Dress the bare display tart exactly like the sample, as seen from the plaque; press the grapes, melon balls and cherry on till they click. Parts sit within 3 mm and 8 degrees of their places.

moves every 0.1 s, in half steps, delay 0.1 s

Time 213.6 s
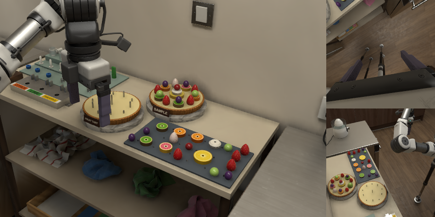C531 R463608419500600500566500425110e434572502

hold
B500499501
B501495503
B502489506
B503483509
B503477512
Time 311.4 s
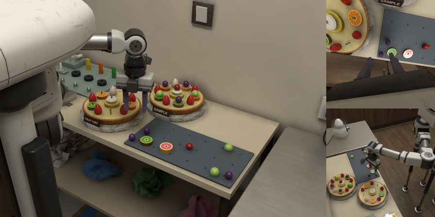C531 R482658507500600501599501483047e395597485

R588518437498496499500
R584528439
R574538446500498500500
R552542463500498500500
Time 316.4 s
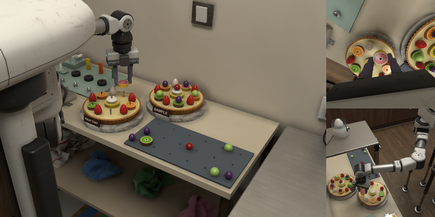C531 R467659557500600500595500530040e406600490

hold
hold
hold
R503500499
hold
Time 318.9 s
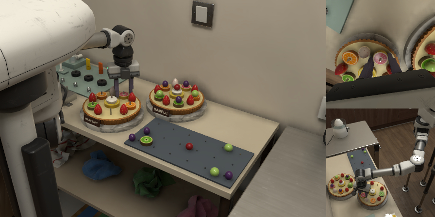C531 R467671557500600500595500530040e406606491

hold
hold
R500494500
R502480501
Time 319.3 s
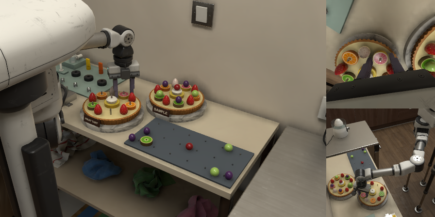C531 R467671557500600500595500530048e406606491

R503462495
R508448481500496500500
R515446457500492500500
R529460427500490500500
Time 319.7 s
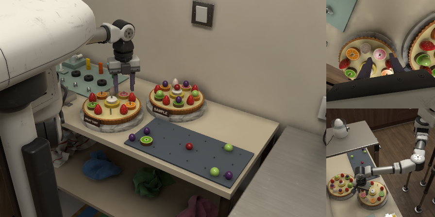C531 R468665555500600500595500531048e406603490

R537476404500490500500
R541490392498488499500
R541496392498488499500
R541502392498488499500
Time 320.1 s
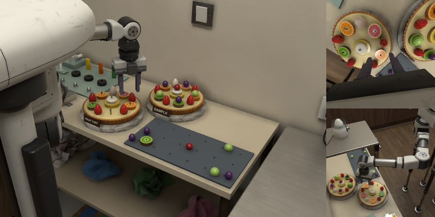C531 R475659538500600501593500538048e400598488

R541506392498488499500
R541510392498488499500
R541516395500488500500
R541528399500488500500
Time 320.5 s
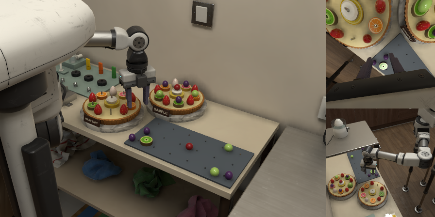C531 R484660516500600500589500545048e399596487

R533536414498488499500
R521542442497490501500
R511540471498494499500
R504530488
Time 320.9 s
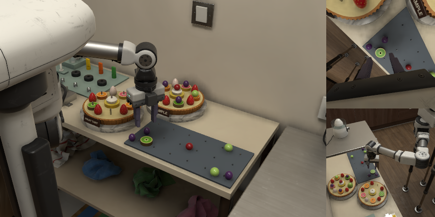C531 R490666500500600501585500552048e402598488

R501516498
R500506500
hold
hold
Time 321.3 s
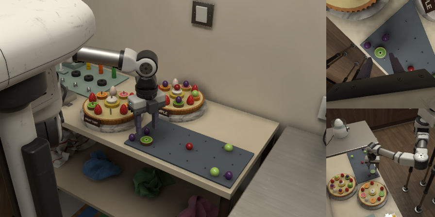C531 R491671497500600500584500554048e402600489

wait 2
R500514500
R498530499
R498544499
R500548500
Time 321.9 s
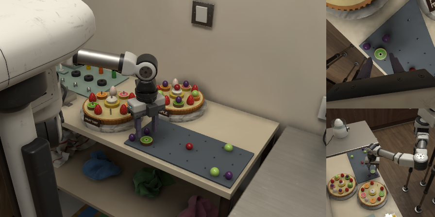C531 R491674497500600500585500553048e402601489

R500536500
R500520500
hold
R500502500
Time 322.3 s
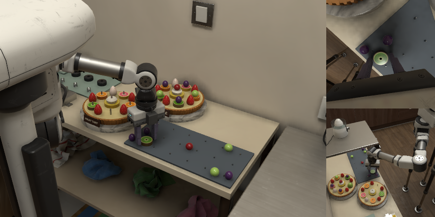C531 R491681497500600500585500553048e403605489

hold
R500500500500500500480
hold
hold
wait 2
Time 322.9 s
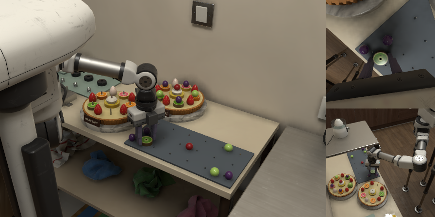C531 R491681497500600500585500553040e403605489

hold
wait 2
R500482500500494500500
R498460503500488500500
R488428511500482500500
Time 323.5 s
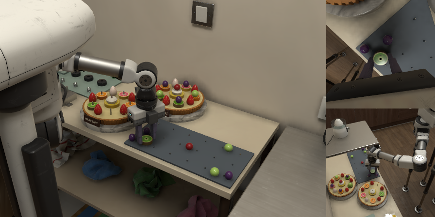C531 R491680497500600500584500555040e403605489

R476408520499480502500e471458485
R457406538499476502500
R440424555500476500500
R425448570500476500500
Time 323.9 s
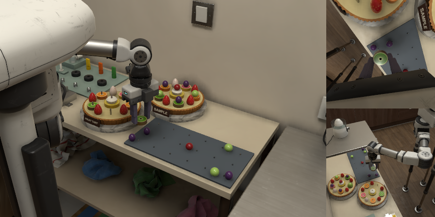C531 R485662503500600500574500568040e398597486

R417470574500476500500
R413488576500476500500
R417500574502476501500
R434512556501480503500
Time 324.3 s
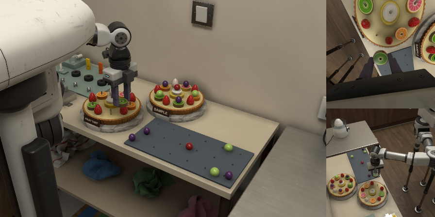C531 R467656518501600500561500579040e387593479

R455520540501486503500
R479522520500492500500
R493516507
R500508500
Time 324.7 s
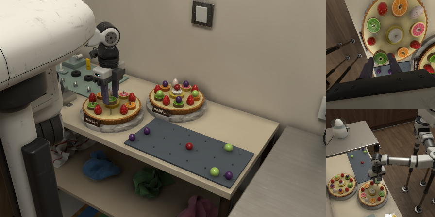C531 R459660524500600500554500584040e383595477

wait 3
R500500500
hold
hold
R497514501
R497526501
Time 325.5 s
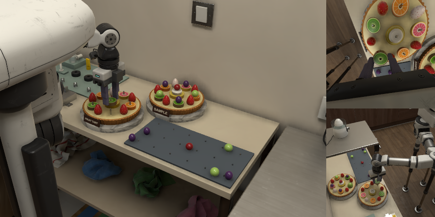C531 R459660524500600500554500584040e383596477

R497532501
R500530500
R500534500
R500538500
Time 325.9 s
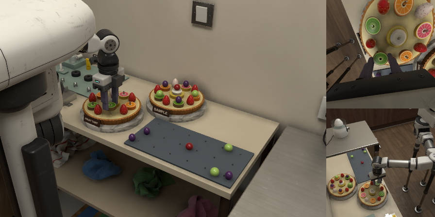C531 R459666525500600500554500584040e383598477

R500530500
R500516500
R500506500
R500502500
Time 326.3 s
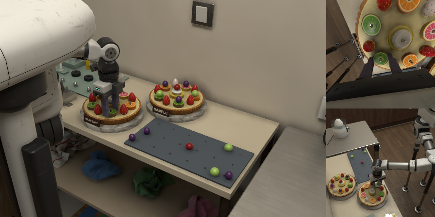C531 R459672525500600500554500584040e383601478

hold
hold
R500502500500500500510
R500502500500500500508
hold
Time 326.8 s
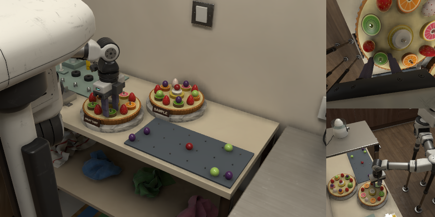C531 R459672525500600500554500584041e383601478

hold
R500490500
R500472500
R500452500500502500500
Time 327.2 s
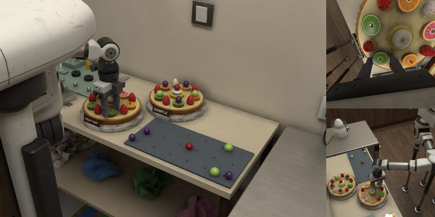C531 R459671525500600500554500584048e383601478

R502436497500506500500
R519436484500508500486
R548448463500512500500
R572468443499514502500
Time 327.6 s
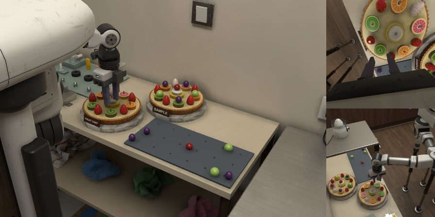C531 R461659523501600500557499582034e383595477

R586482433499514502500
R588490429500514500500
R590496426500514500500e556500532
R590500426500514500500
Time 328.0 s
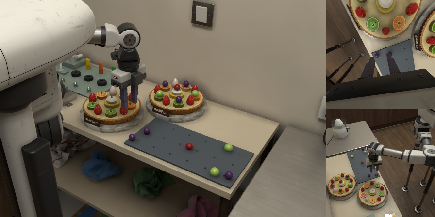C531 R477655511500600500564500577034e392592482

R592500427498516499500
R589500428498516499500
R589502428500514500500
R589506428500514500500
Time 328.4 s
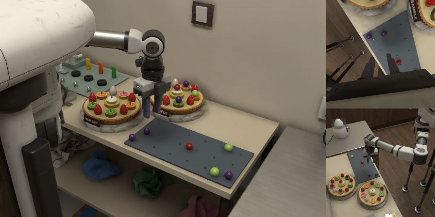C531 R498655494500600500573500568034e406591489

R592508427500514500500
R589508428498514499500
R589510428499514497500
R588516429501516498500
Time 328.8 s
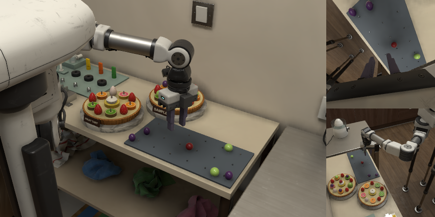C531 R516657480500600500579500561034e425591493

R588520429500516500500
R587528431500514500500
R582536435498514499500
R564544447498514499500
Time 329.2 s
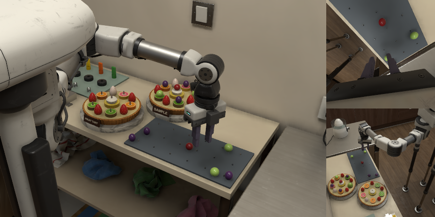C531 R535662466499600500585500552034e447593494

R540546467500510500500
R519540484501506498500
R506526495
R500512500
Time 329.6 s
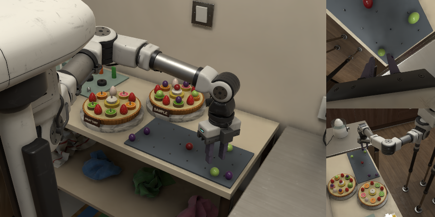C531 R542670460500600500589500546034e459598492

R499504502
hold
hold
R500500500
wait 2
R503516499
R506532499
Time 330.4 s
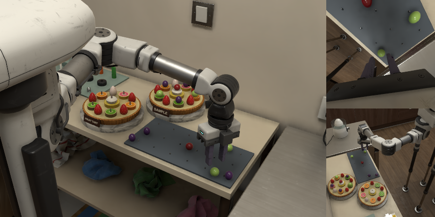C531 R542671460500600500589500546034e459599492

R504544498
R501546498
R498536499
R500520500
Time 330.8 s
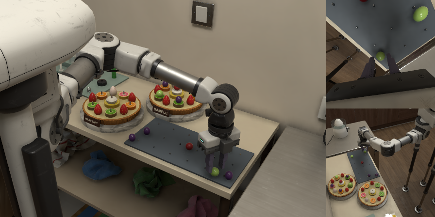C531 R543679460500600500589500546034e461603492

hold
R500502500
R500500500500500500479
hold
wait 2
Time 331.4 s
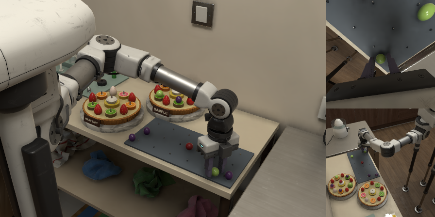C531 R543682460500600500589500546034e461604492

hold
hold
hold
hold
R500482500
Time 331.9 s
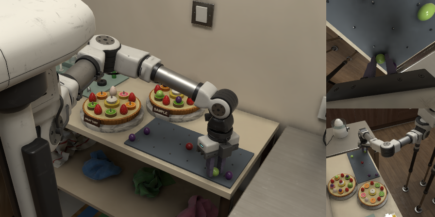C531 R543682460500600500589500546025e461604492

R497460505
R486432520
R473416535
R455418554
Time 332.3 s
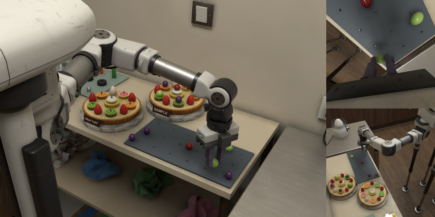C531 R542674461500600500589500546025e459600493

R440434568
R433450580e411482509
R429462585
R428472586
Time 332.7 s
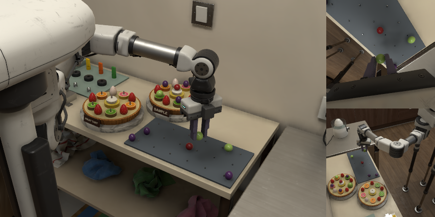C531 R529659476501600500589500546025e443593494

R426480590
R426484590
R424488588
R424492588
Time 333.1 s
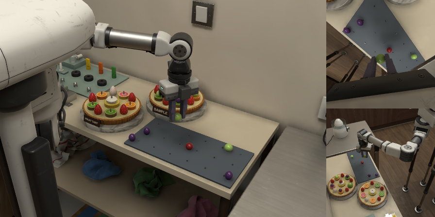C531 R513655494500600500589500546025e425592494

R426494590
R426498590
R426500590
R424500588
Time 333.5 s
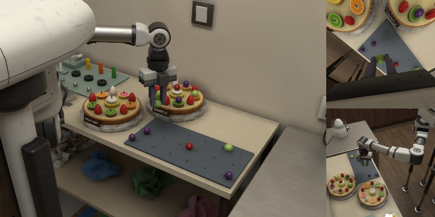C531 R497654512500600500589500546025e411593491

R424502588
R427506588
R430508583
R444512566
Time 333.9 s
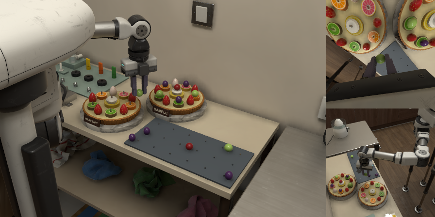C531 R482654530500600499589500546025e402594488

R461516546
R481518524
R494514508
R500508500
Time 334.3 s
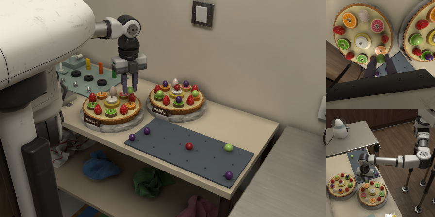C531 R475657538500600500589500546025e400597487

hold
hold
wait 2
R501520498
R501540498
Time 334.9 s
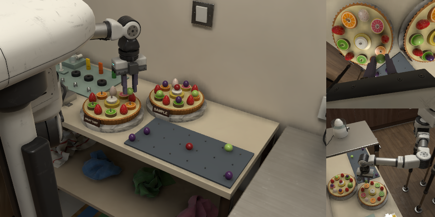C531 R475658538500600500589500546025e400597487

R501548498
R500542500
R500532500
R500524500
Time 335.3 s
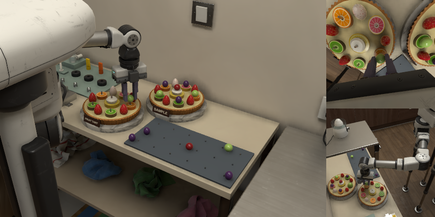C531 R475665538500600500589500546025e400601488

R500518500
R501520498
R500526500
R500530500
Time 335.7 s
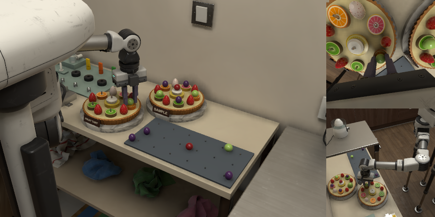C531 R475669538500600500589499546025e400602488

R500530500
hold
hold
R501514498
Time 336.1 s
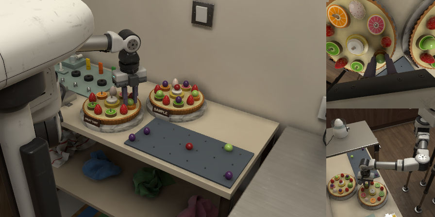C531 R475669538500600501589499546025e400603488

R500500500
R501496498
hold
hold
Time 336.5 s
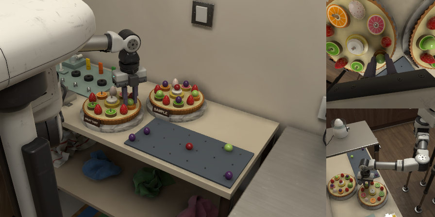C531 R475669538500600500589500546025e400602488

R500500500500500500500
hold
hold
hold
R500500500500500500510
R500500500500500500508
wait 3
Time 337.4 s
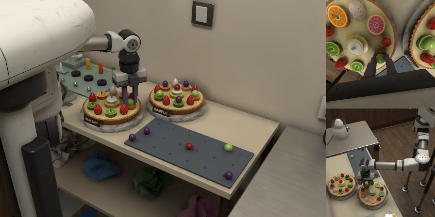C531 R475669538500600500589500546030e400602488

hold
R500492500
R499472497
R506454487
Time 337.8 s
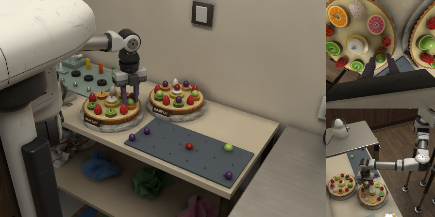C531 R475668538500600500589500546033e400602488

R522442462500500500497
R538450434
R552472412
R554504404
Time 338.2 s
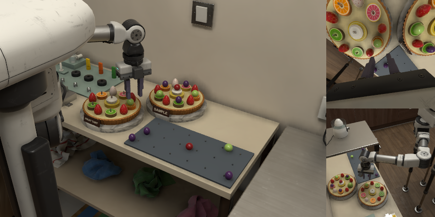C531 R479658530501600501589499546033e400596487

R552532407
R542552425
R527558453
R512552479
